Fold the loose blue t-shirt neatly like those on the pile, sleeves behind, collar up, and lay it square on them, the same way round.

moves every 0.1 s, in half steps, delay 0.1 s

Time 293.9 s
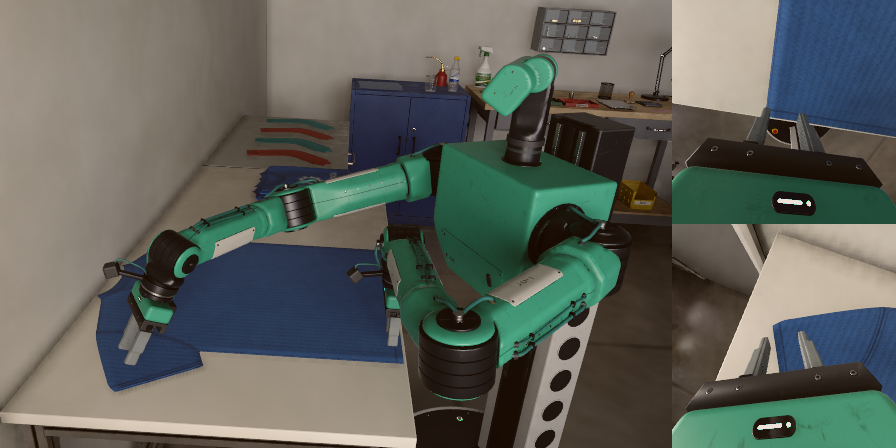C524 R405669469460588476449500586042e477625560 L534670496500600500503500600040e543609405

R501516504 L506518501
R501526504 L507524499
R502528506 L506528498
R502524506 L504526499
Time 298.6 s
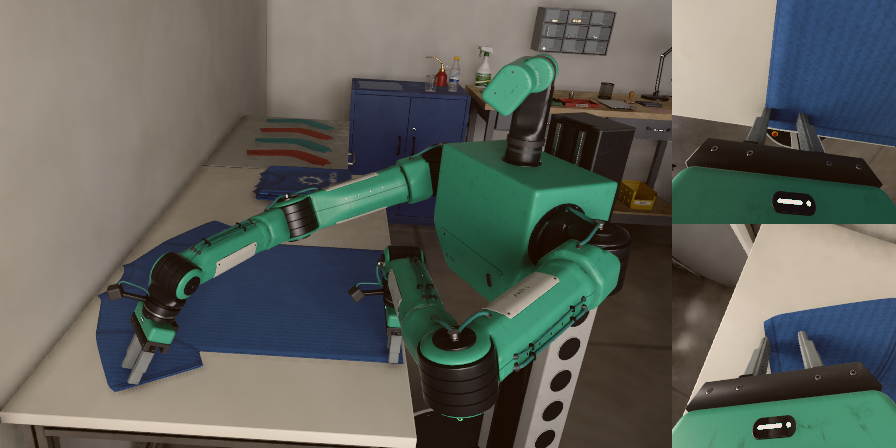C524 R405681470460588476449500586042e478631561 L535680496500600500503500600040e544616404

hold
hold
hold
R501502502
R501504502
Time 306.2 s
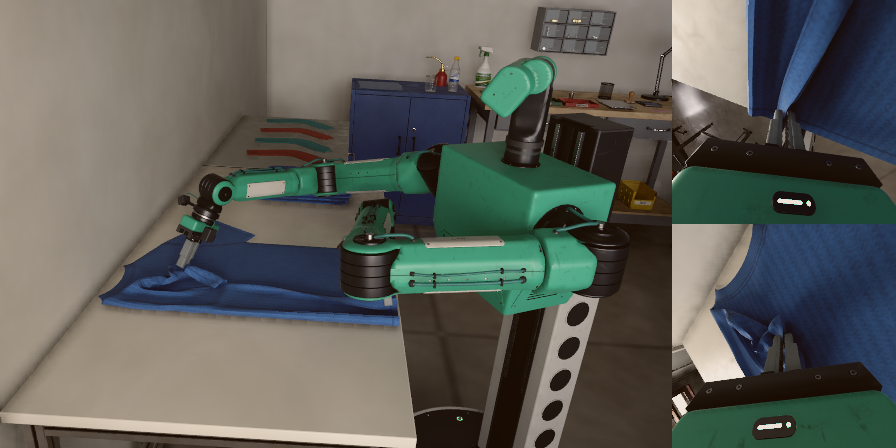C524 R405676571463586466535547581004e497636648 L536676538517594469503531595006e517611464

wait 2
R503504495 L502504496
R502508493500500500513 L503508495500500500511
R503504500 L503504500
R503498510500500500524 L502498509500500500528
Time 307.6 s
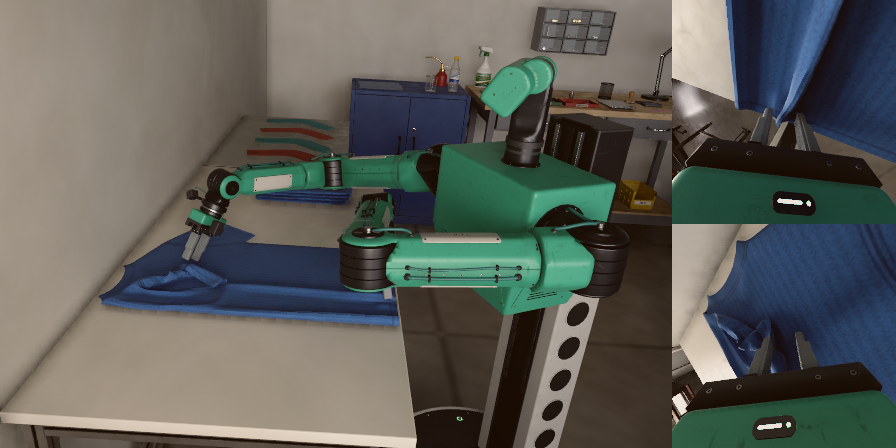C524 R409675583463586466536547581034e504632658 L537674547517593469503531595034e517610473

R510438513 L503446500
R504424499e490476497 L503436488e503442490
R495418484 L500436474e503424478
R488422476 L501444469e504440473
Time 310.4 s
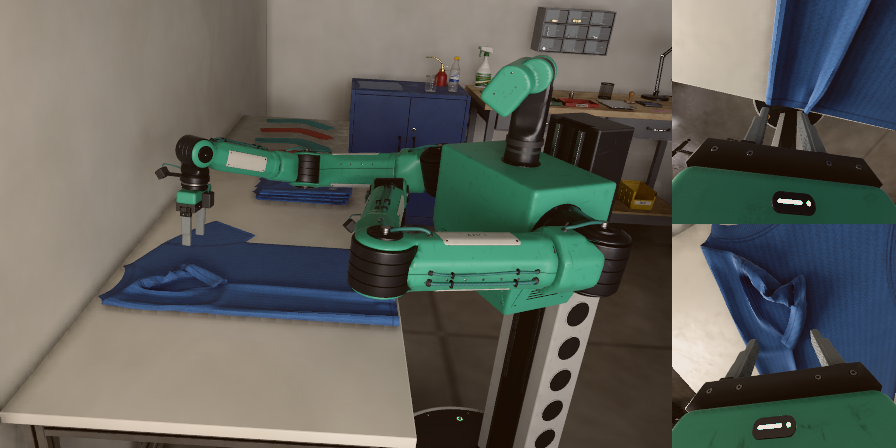C524 R416653562499600491512510599077e481624629 L536660532509599491503509600044e520600446

L502498496
R503498500500500500500
hold
R503496498500498500497
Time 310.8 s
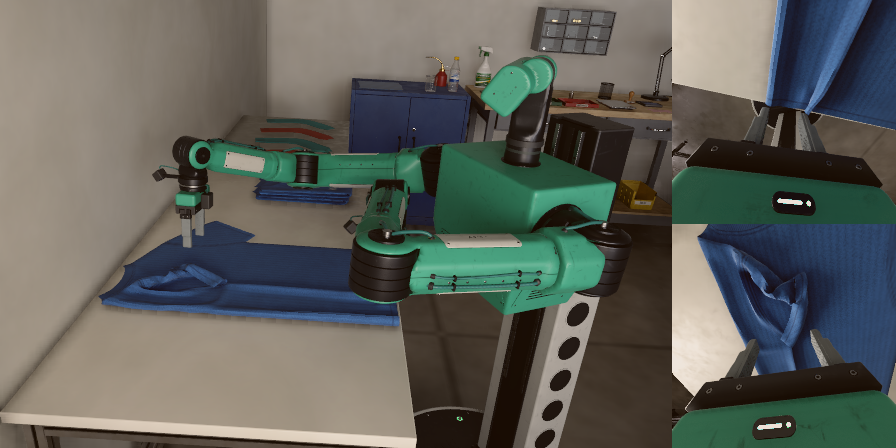C524 R416653562499600491511509599077e481624628 L536660532508599491503509600044e520600445

R501498494501492502500
R498500494501486502495 L500500497503500500497
R497502493503480500500
R494504492503476500495 L499502496
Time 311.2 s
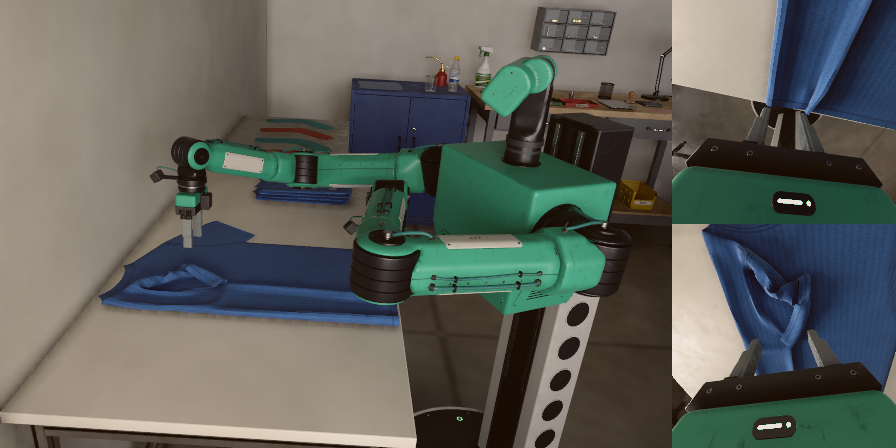C524 R415653561500600492501508600069e480623626 L536660532508599492503508600041e521601444

R494506492501474502500 L499502496503500500500
R494506492501472502494 L500504497503500500496
R494508489504468502500 L500506497503500500500
R494512489504466502494 L500508497503500500500
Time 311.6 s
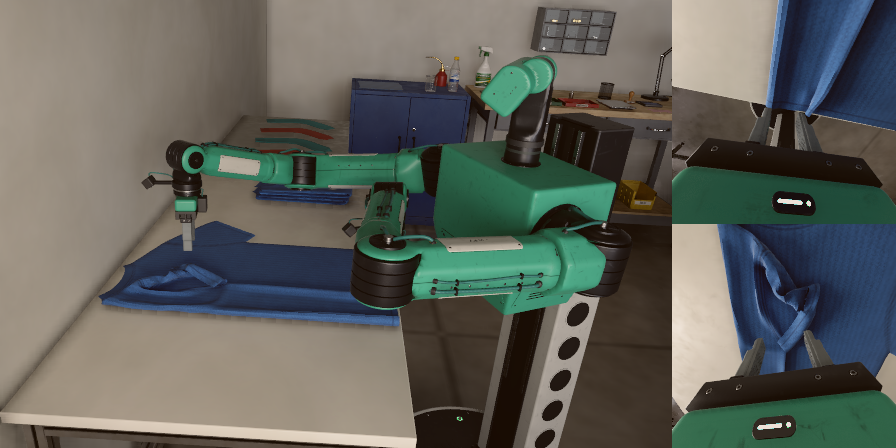C524 R413655559501600494479506598058e479623623 L535661531508599494503506600037e521602443

R495514491504466502500 L500510497503500500500
R494516492504466502493 L500510497503500500496
R495516491502464503500 L500512497504500499500
R497518493502464503494e494496489 L499514498504500499497
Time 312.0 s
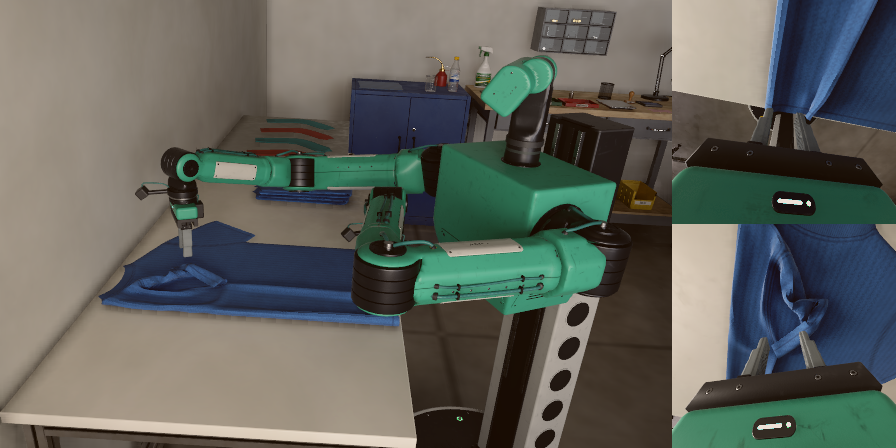C524 R412659557501600496454504589045e478624621 L535664531509600496503504600033e521604441

R498520494504464502500 L499514498503500500500
R498520497504464502494 L499514498503500500500
R499522496503464500500 L502516499504500502500
R502524496503466500497 L502516499503500500496
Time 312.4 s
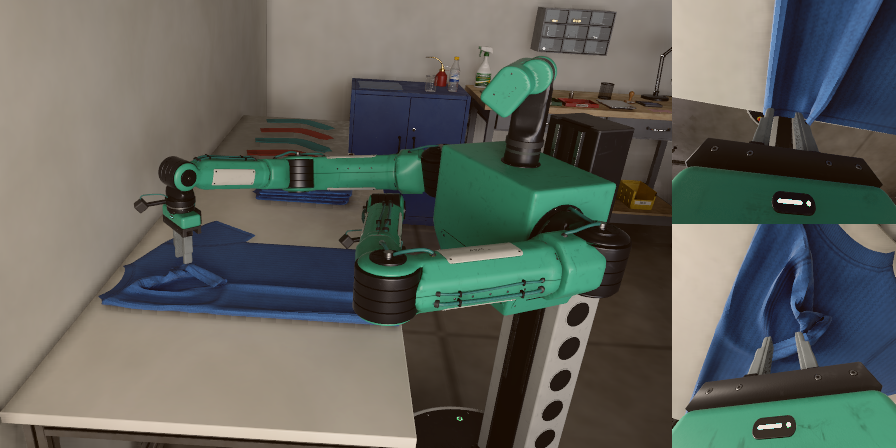C524 R411665556501600499431501573033e477624619 L534668531509600499503501600030e522607439

R502524496501474502500 L500518500503500500500
R502524496501482502500 L500520500
R502526496501484502500 L502520499
R503528498500486500496 L502522499500500500497
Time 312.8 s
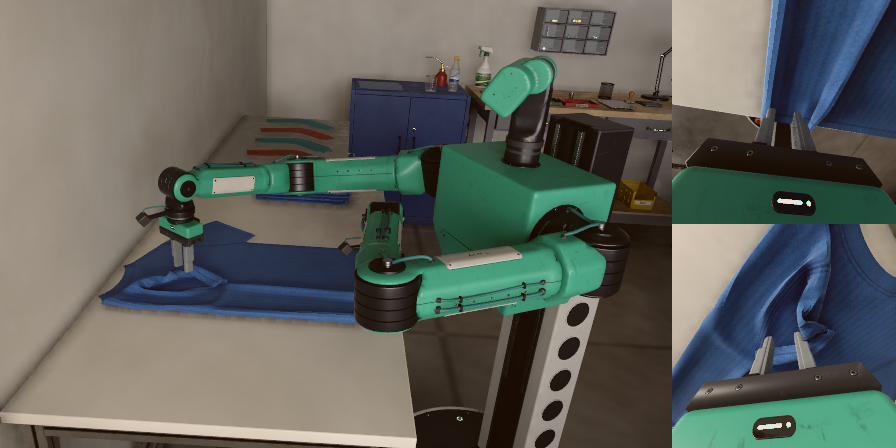C524 R411671556500600500420500560030e478626619 L534672531509600500503500600026e522610439

R503528498500488500500 L502524499
R503524498500488500500 L500522500
R502520499498490501500 L502518499
R502518499498492501500 L502516499
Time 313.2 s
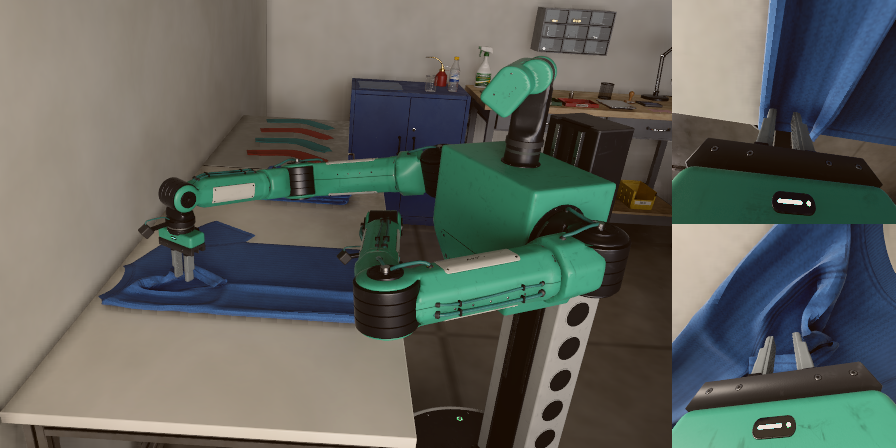C524 R411677555500600500415501553026e478629619 L533677531509600500503500600023e522613439

R503510500 L502508499
R502502499501498502497
R502496499501500502497 L503498500500500500497
R503496498
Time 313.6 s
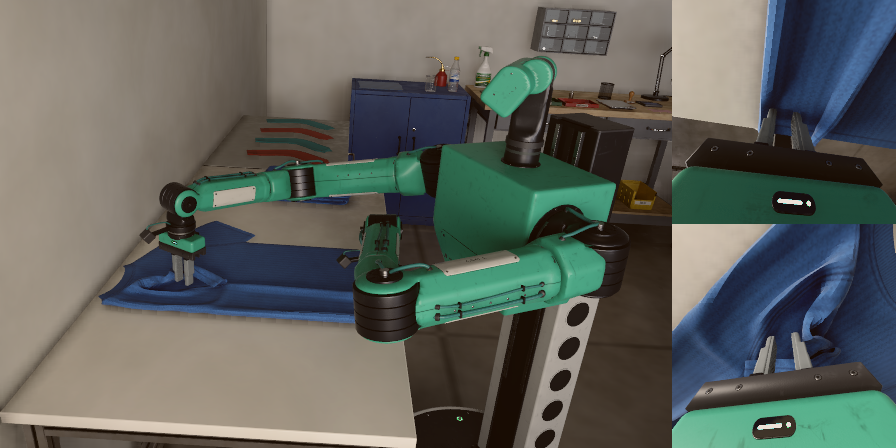C524 R411678556500600500414500551023e479629619 L533679531509600500503500600020e522614439

L502500499
hold
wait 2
L503498500500500500503
hold
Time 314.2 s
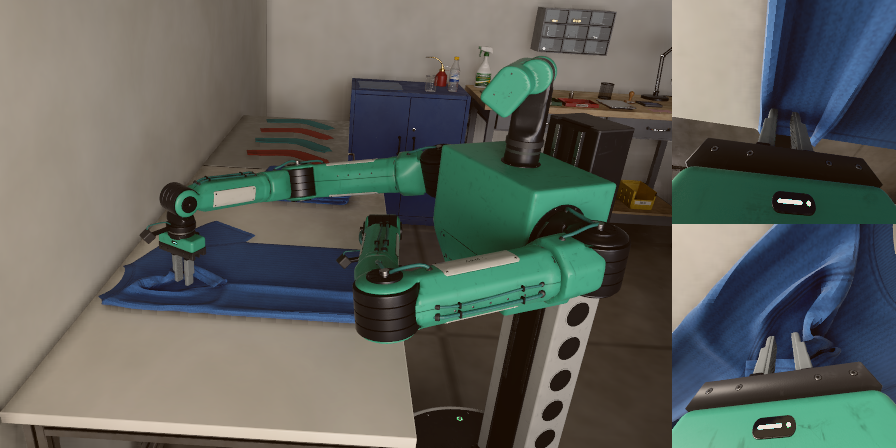C524 R411678555500600500414500551023e479629619 L533679531509600500503500600022e522614439

R501496502
L502498499500500503497
hold
L503498498500500500500
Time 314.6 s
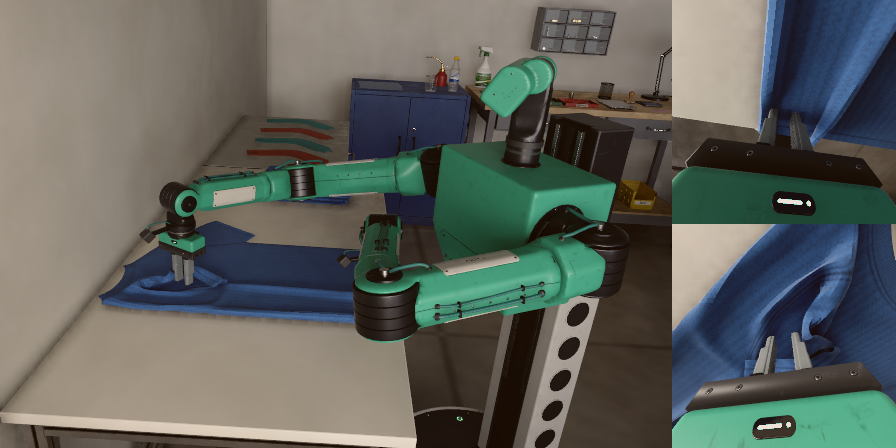C524 R410678556500600500414500551023e479629619 L533679531508600500503500600020e522614439

hold
hold
hold
R504500499 L503500500500500500503
R504502499
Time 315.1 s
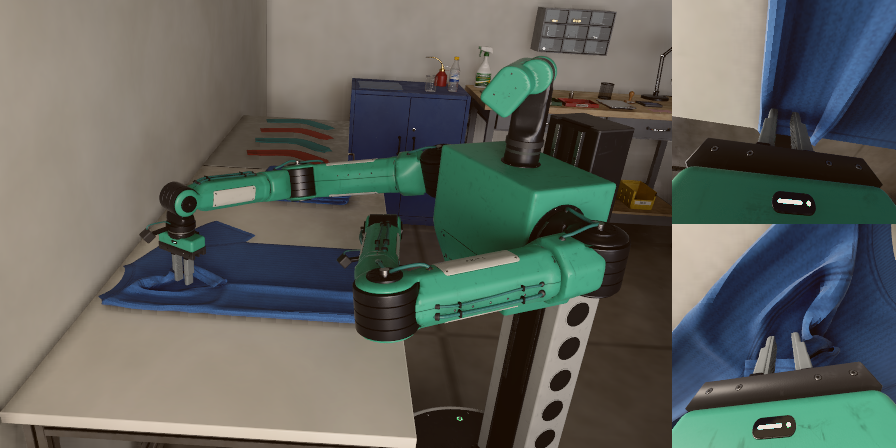C524 R411678556500600500414500551023e479629619 L533679531509600500503500600023e522614439

hold
R502498499 L502498499500500500497
hold
hold
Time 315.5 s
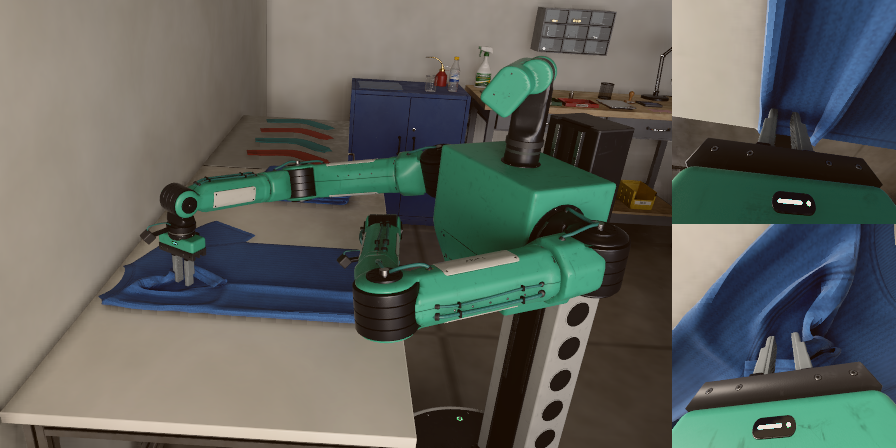C524 R411679556500600500414500551023e479630619 L533679531509600500503500600020e522614439

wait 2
R502500499
R502502499 L502498499501500502503
hold
L503500500500500500497
hold
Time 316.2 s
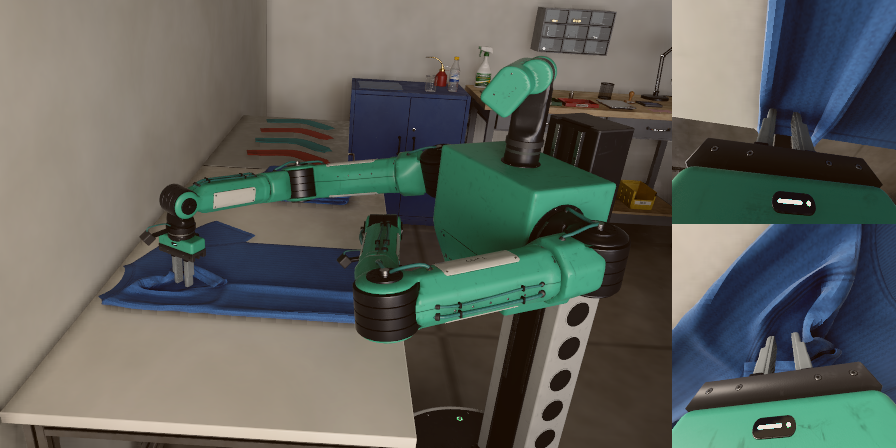C524 R410680556500600500414500551023e479630619 L533679531508600500503500600023e522614439

hold
L503498498
hold
L502498499
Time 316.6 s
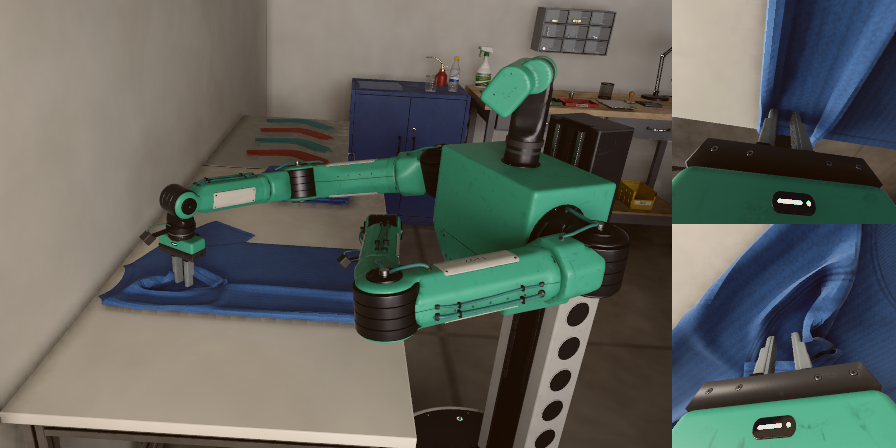C524 R410680556500600500414500551023e479630619 L533679531509600500503500600020e522614439

L502498499500500500503
hold
R503498500
R503500500 L503498500500500500497
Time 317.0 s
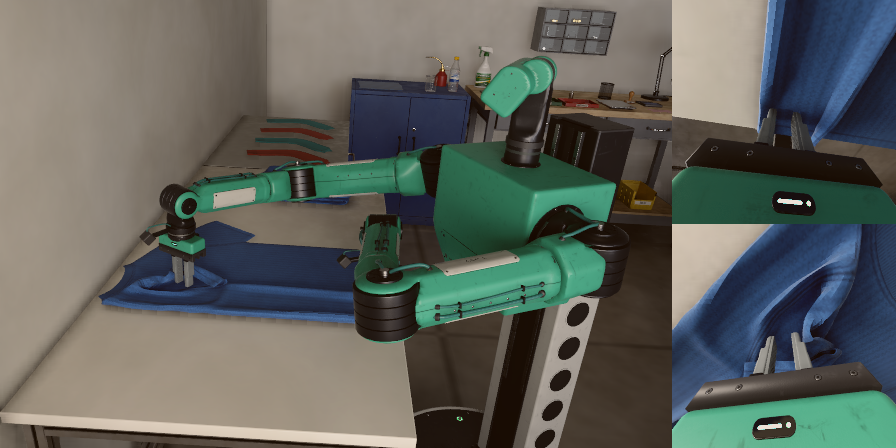C524 R410680556500600500414500551023e479630619 L533679531509600500503500600023e522614439

R504502499
hold
R502498499 L502500499
hold
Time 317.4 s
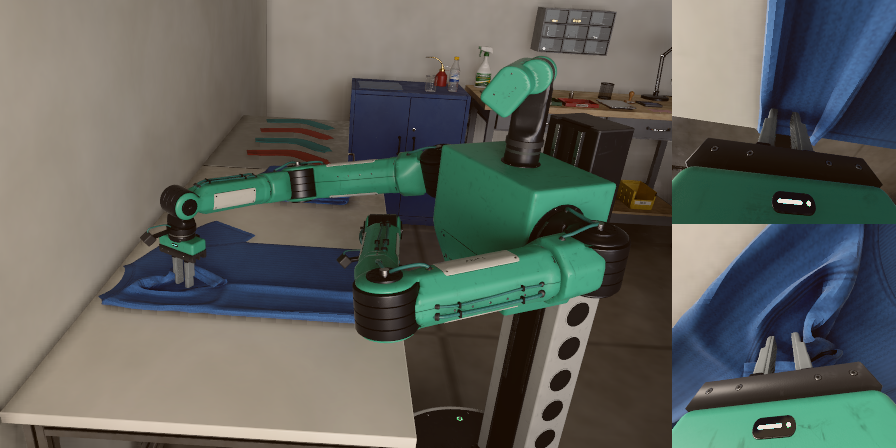C524 R411680556500600500414500551023e479630619 L533679531509600500503500600020e522614439

hold
hold
L502498499500500500503
hold
hold
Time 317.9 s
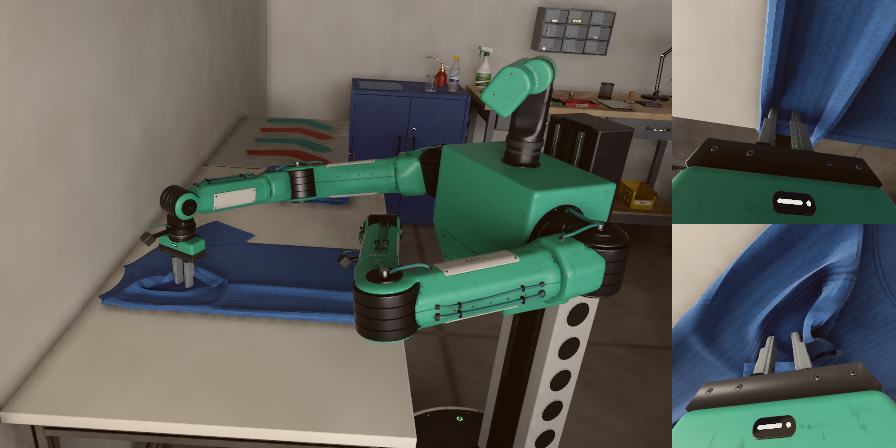C524 R411680556500600500414500551023e479630619 L533679531509600500503500600023e522614439

R503500500 L503498500501500502497
R503502500
hold
hold
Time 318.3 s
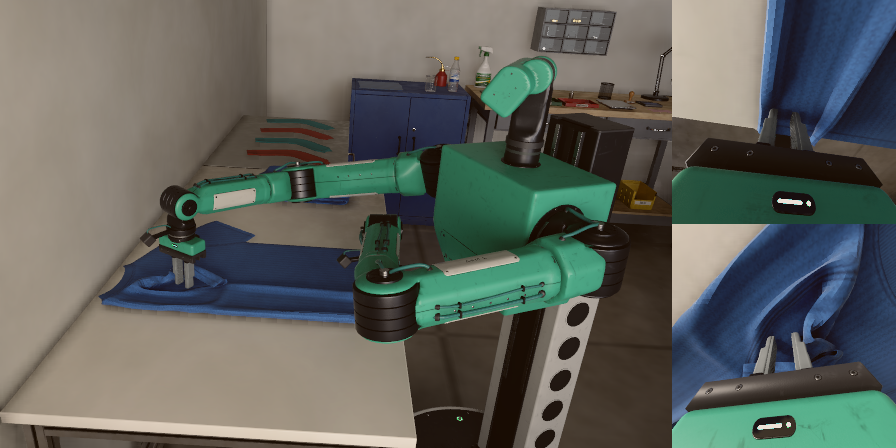C524 R411681556500600500414500551023e479630619 L533679531509600500503500600020e522614439

R503498498
hold
hold
L503500498500500500503
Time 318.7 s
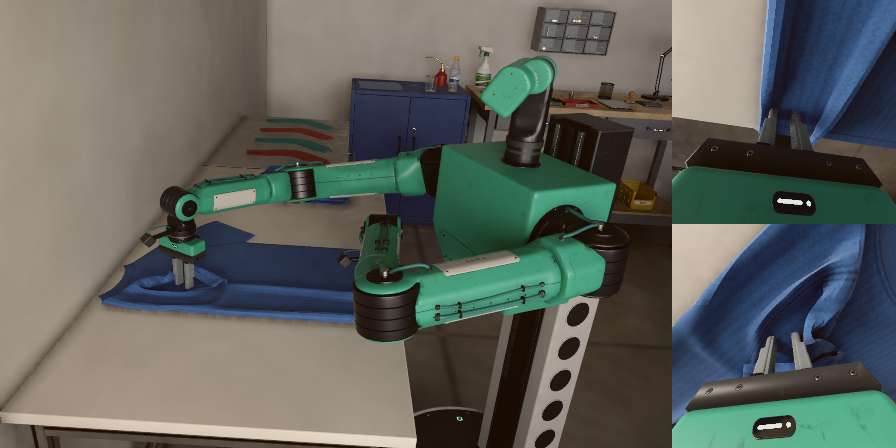C524 R411681556500600500414500551023e479630619 L533679531509600500503500600020e522614439

hold
hold
hold
R503500500
hold
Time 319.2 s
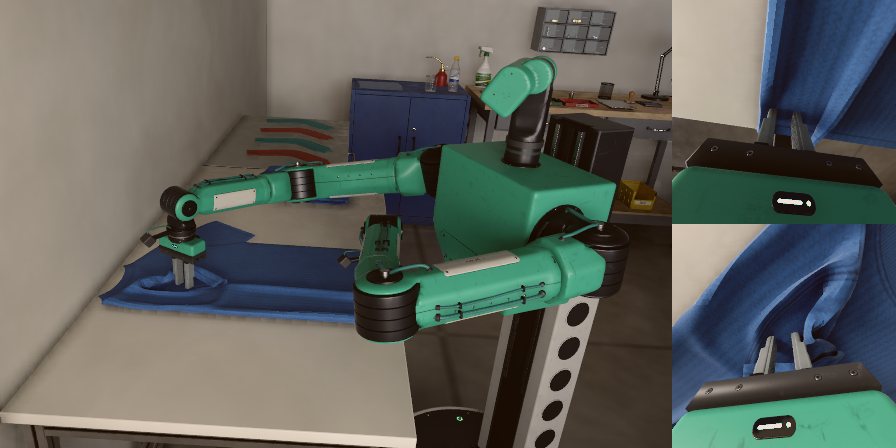C524 R411681556500600500414500551023e479630619 L533679531509600500503500600023e522614439

R502500499
hold
hold
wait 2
R503500500
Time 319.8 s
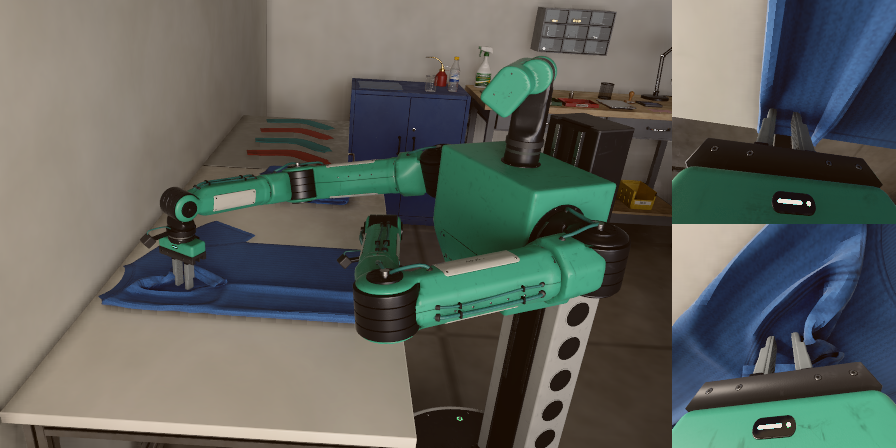C524 R411681556500600500414500551023e479631619 L533679531509600500503500600023e522614439

R503502500
hold
hold
R504496505500500500503 L501498504500500500497
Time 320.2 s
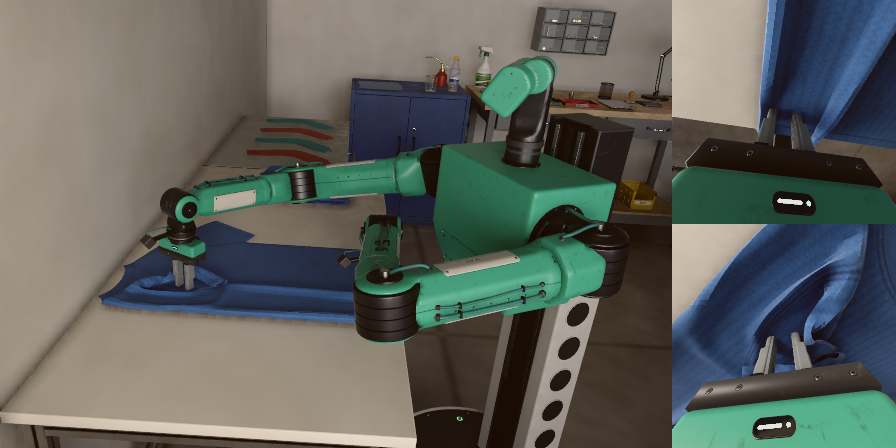C524 R411682556500600500414500551023e479631619 L533679531509600500503500600023e522614439

R506492511500500500505 L502500509
R507492515 L503500513
R507494518500500500504 L503500513501500502497
R506496521 L503500513503500500500
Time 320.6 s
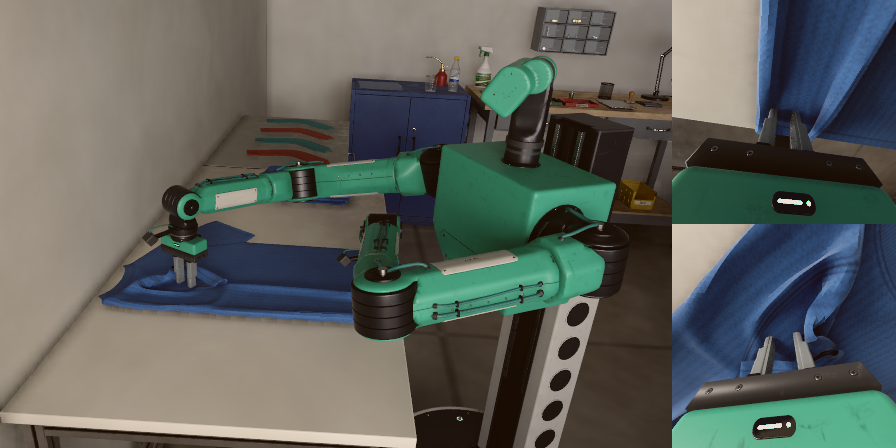C524 R411681559500600500414500551032e480631622 L533679533509600500503500600017e522615441

R506498521500500500504 L502500516506500501500
R506498521 L502498516507500499500
R507496525500500500503 L504498517507500499497
R508496527 L504498517506500501508
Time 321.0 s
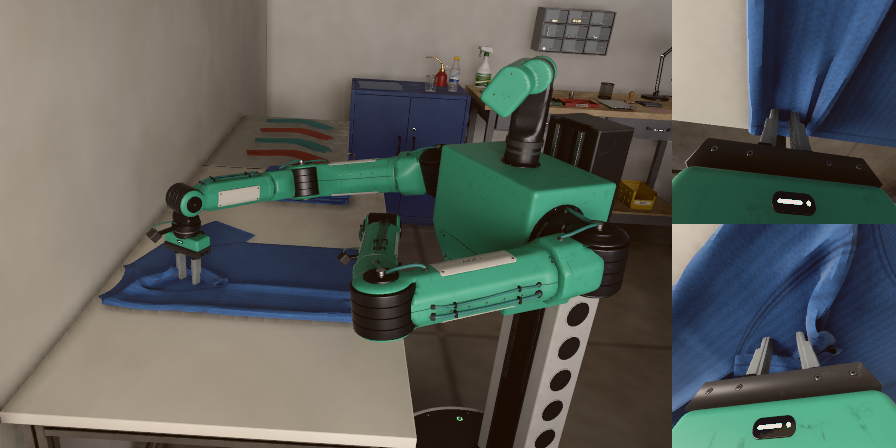C524 R412681564500600500414500551039e482631626 L533679537509599505503495600014e521616443

R508498527500500500504 L504500517506500501500
R508498527e508494519 L502500516
R508498527500500500503e507494518 L502498516504500499497
R507496528e509498518 L502498516506500501500
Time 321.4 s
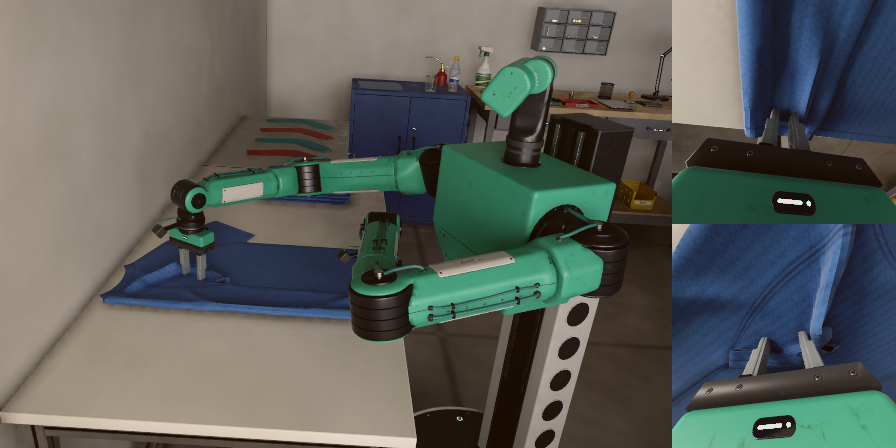C524 R414681570500600499414500551046e484630631 L534679541509599508503492600012e521618445

R506498523e506498513 L503500513506500501500
R504498515
L501498502
hold
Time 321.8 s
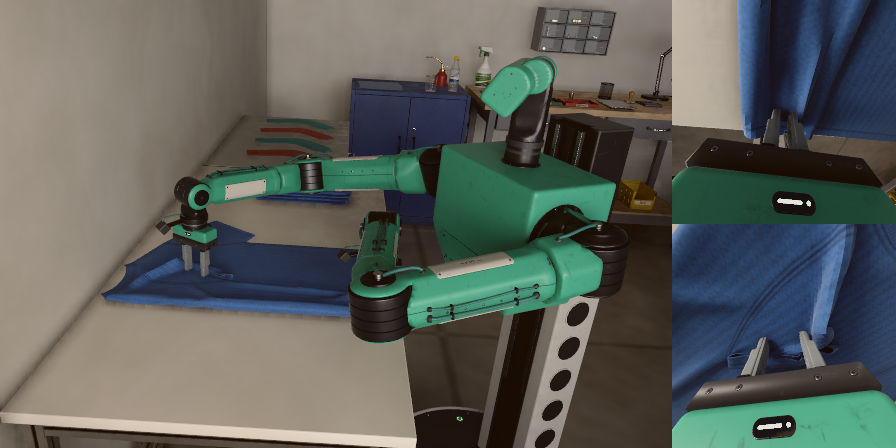C524 R414681574500600499414500551046e485629634 L534679543509599510503490599012e521619445

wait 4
L503500500
hold
L503498500
hold
hold
hold
R504490505500500500503
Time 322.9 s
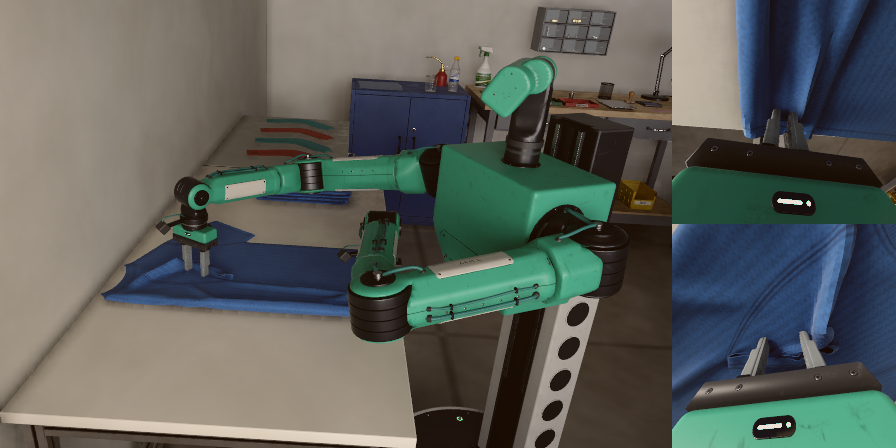C524 R414681574500600499414500551046e485629634 L534679543509599510503490599012e521619445

R506484511500500500507
R508486527
R511492540501500502504
R513498546
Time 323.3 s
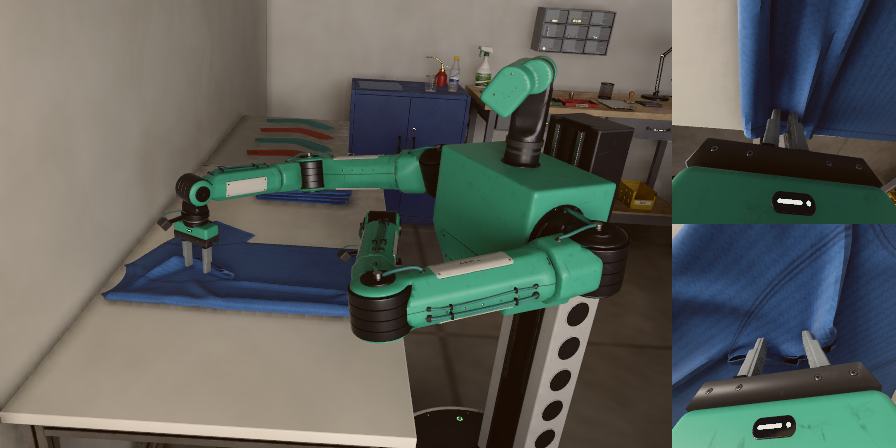C524 R415679578500600500414500551057e487628638 L534679543509599510503490599012e521619445

R513500548500500500504
R512498550
R512494550
R511484542
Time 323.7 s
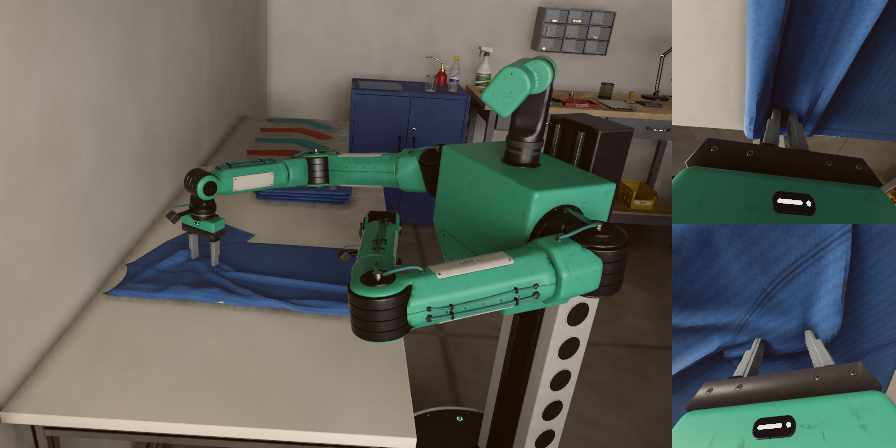C524 R417679589500600500414500551061e492627646 L534679543509599510503490599012e521619445

R509470534
R506448513
R501430492502500499505
R494426464
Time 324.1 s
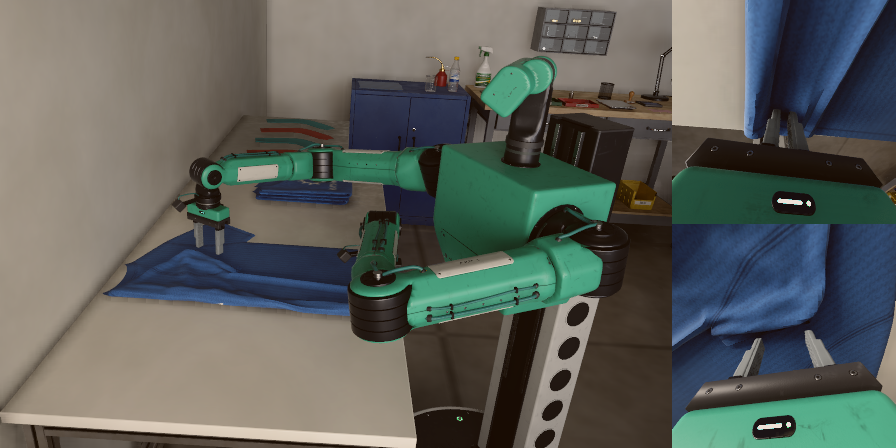C524 R419671594500600500414500551061e493624648 L534679543509599510503490599012e521619445

R491430441500500500507
R490444423e461484444
R492458422
R496476450
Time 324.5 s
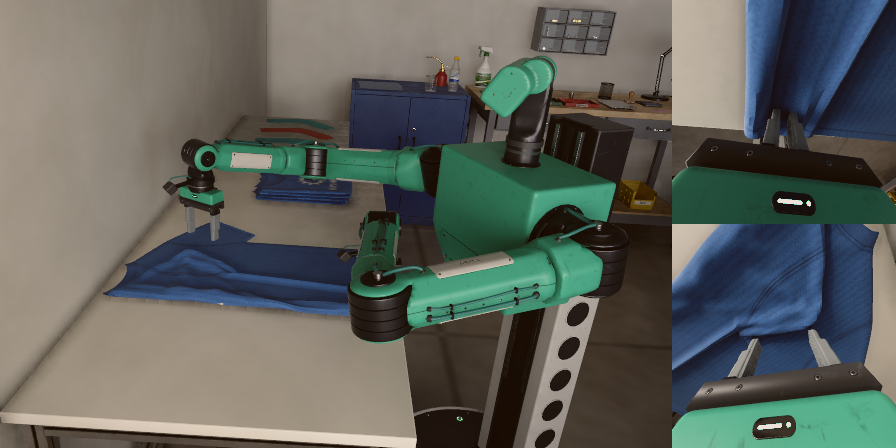C524 R416658581500600500414501551071e485620638 L534679543509599510503490599012e521619445

hold
R503498500
hold
hold
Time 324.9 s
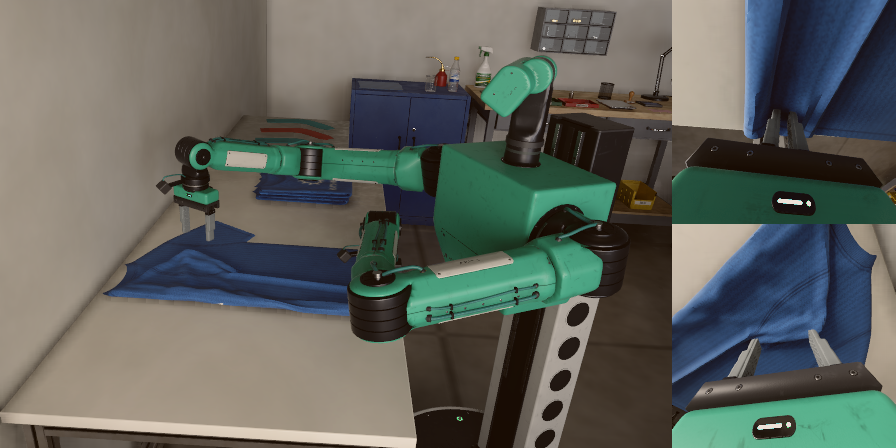C524 R415656577500600500414500551071e484620636 L534679543509599510503490599012e521619446

hold
R503498498
R503498498
hold
hold
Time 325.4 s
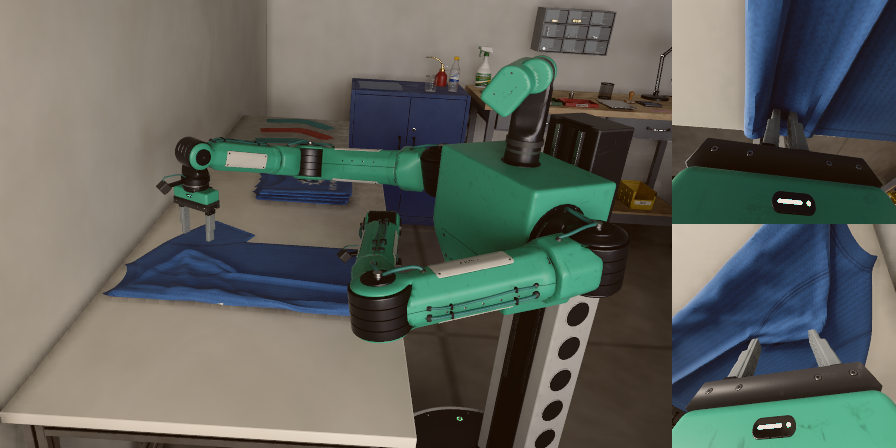C524 R415656576500600500414500551071e484620636 L534679543509599510503490599012e521619445

R503498500500512500500 L502498499498500501500
R504498502500522500500 L503496498496500501503
R505498503500526500500 L503496498
R507496502500528500500 L503496498497500500500
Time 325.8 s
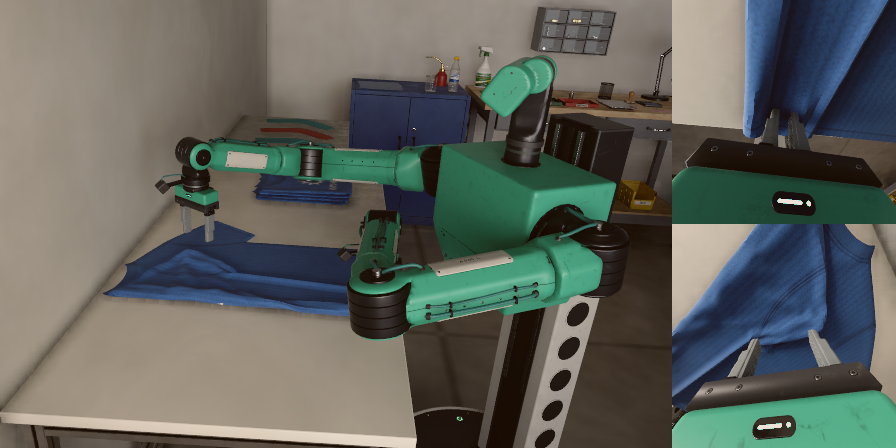C524 R416657577500600500422501562071e484621636 L534679543509599508503492600015e521618446

R507498502500530500500 L502494496496500501500
R505498503500532500500 L502492496496500501500
R505498503500532500500 L502492496496500501500
R505500503500532500500 L502492496494500499500
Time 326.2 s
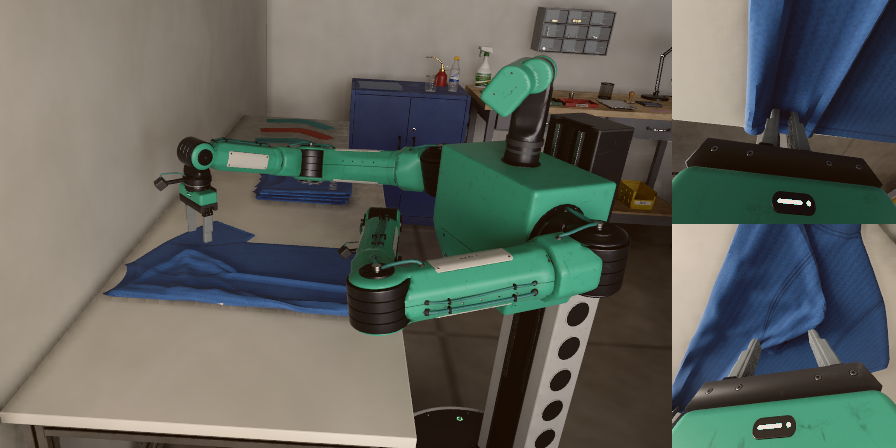C524 R416657578500600500438500579071e485621637 L534677542509600505503495600015e520616448

R507500502500532500500 L502492496494500499500
R505500503500534500500 L503492495496500501503
R505500503500534500500 L503490495496500501500
R507500502500534500500e502500503 L503490495496500501504
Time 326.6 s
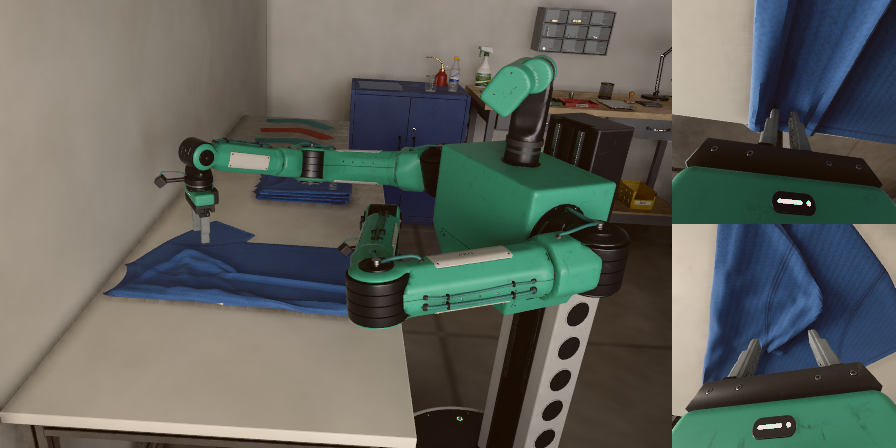C524 R417657579500600500460500592071e486622638 L534676541509600501503499600018e520614449

R507502502500534500500 L502488496
R504502502500534500500 L503488495500500500504
R504502502500536500500 L503488495
R506504501500536500500 L503486495500500500503
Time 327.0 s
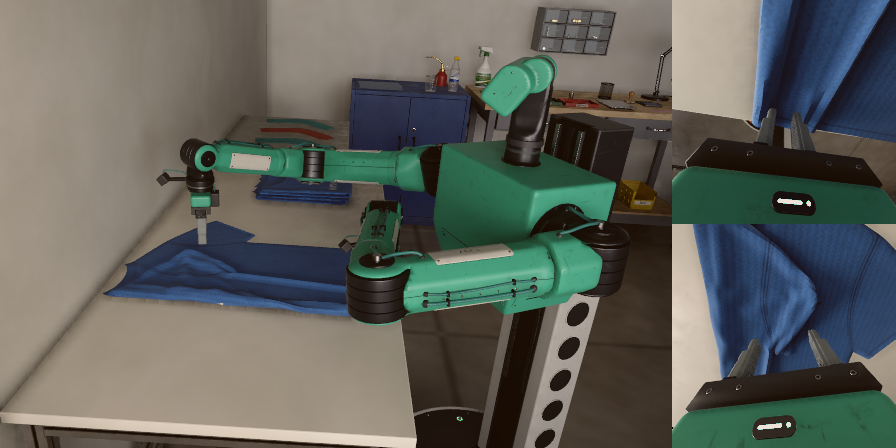C524 R418658579500600500487500599071e486623639 L534674540509600500503500600024e520613448

R507504502500536500500 L503486495
R505504503500534500500 L504486492500500500504
R505506503500534500500 L504486492
R506508501500534500500 L504484492500500500503
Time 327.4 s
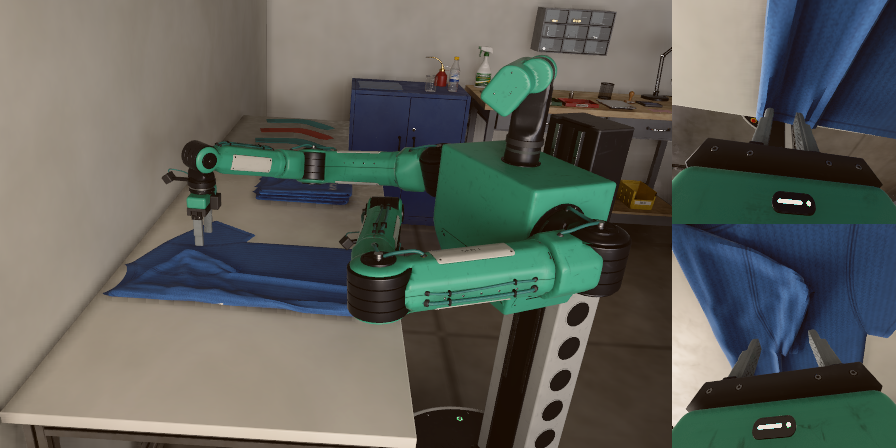C524 R419660580500600500513500599071e487624639 L534671539509600500503500600031e520611447

R506506501500532500500 L502484493
R504506502500530500500e501502502 L502484493
R504506502500530500500 L505484493e501486492
R506504501500526500500 L505486493
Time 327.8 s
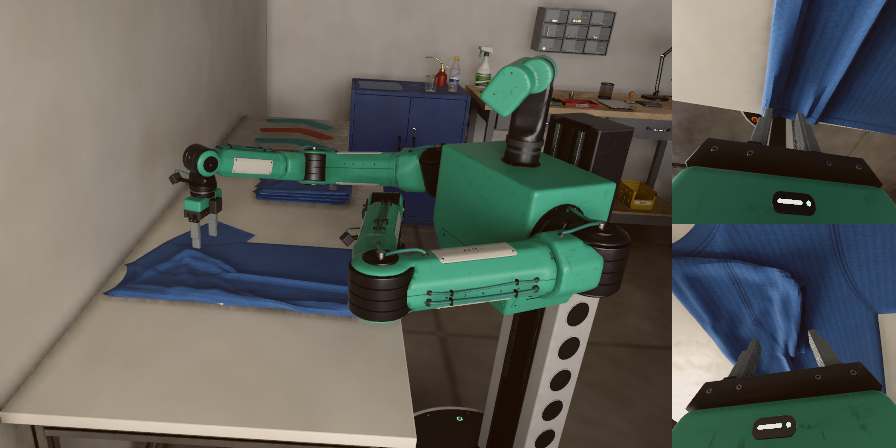C524 R419662581500600500537500593071e488625640 L535667538509600500503500600034e520609446

R506502501500516500500 L503490495
R503498500 L503496498500500500503
hold
hold
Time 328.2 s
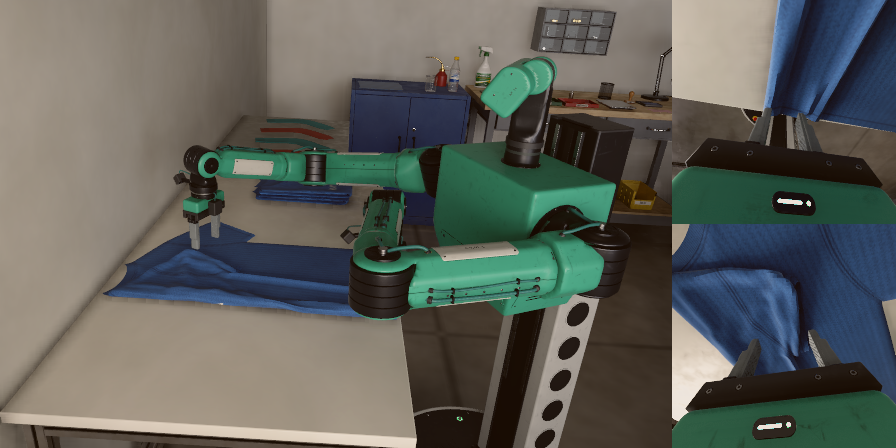C524 R419663581501600500543500590071e488626640 L535666537509600500503500600037e520608445

hold
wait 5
R515508493501500502495
R527520486501500502487
R535528483500500500500
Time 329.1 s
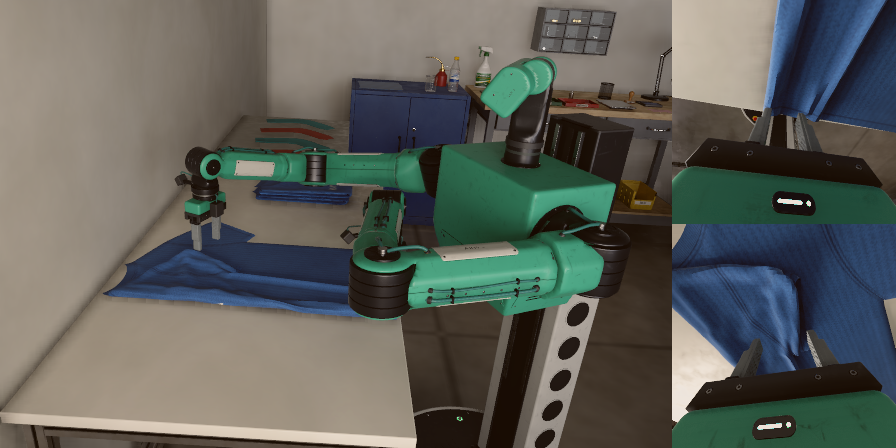C524 R422665579500600500543500590058e489627641 L535667537509600500503500600037e520608445

R538532480500500500494
R538530480
R532524482 L502498499
R520512489
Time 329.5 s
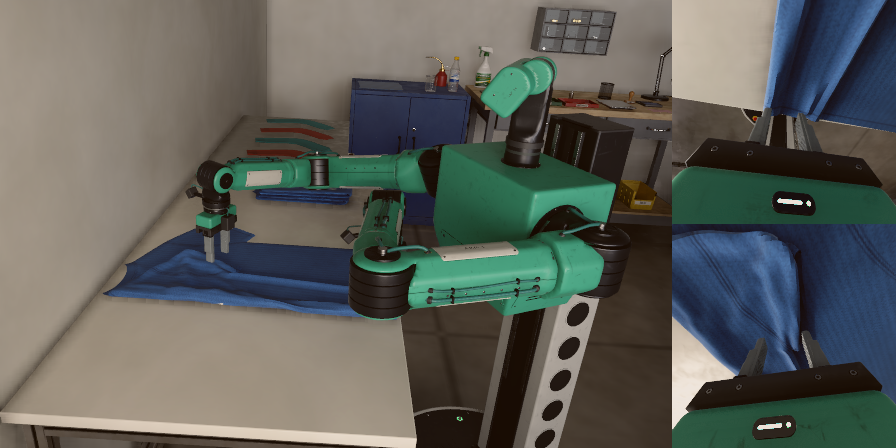C524 R429672575500600500543500590052e491630643 L535666537509600500503500600037e520608445

hold
hold
hold
hold
R503508500
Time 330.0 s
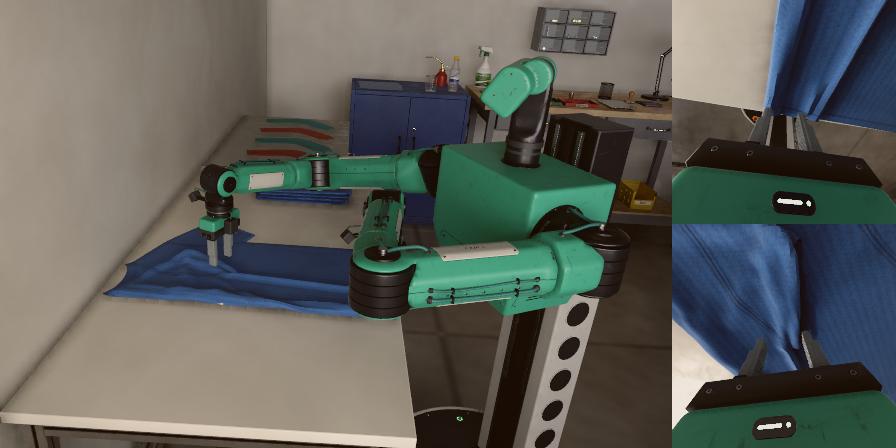C524 R430672575500600500543500590052e491630643 L535666537509600500503500600037e520608445

R503520500
R503530500e503504500
R503532500
R503528500
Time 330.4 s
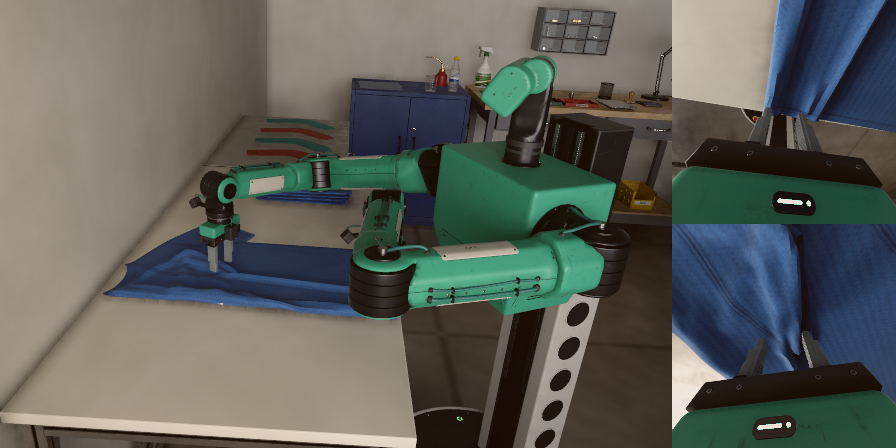C524 R430678575500600500543500590052e492631644 L535666537509600500503500600037e520607445

R503524500
R503512500
hold
hold
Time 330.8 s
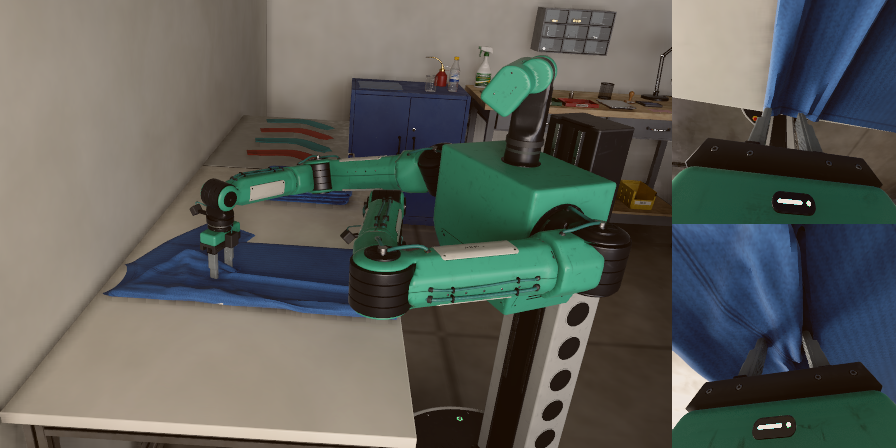C524 R430682576500600500543500590052e492632644 L535666537509600500503500600037e520607445

hold
R502500499
hold
R503500500
R503502500
R502502499
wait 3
R504502502500500500508
R505502506500500500516
